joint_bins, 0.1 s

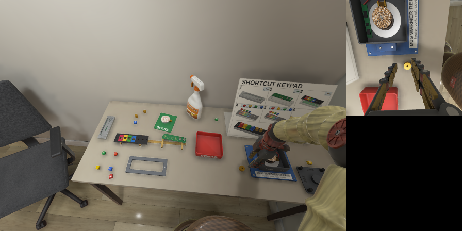R joints 16 2 38 105 0 34 -113, 474 -123 97, 2 -1 -100, -99 -13 -2, 40. Torso joints 249. Base. Camera 49 209 878, 62 14 -77, 22 -98 0

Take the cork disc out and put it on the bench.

135 135 125 119 128 133 121 130 128 128 128 128
